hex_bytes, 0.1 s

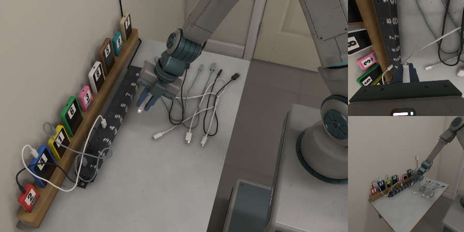R -90 810 623, -50 85 -15, 86 47 -19, 15. Base. Camera 891, 0 81 58, 100 1 0

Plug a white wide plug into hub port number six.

8067DB7F97ED838736FFF800800800
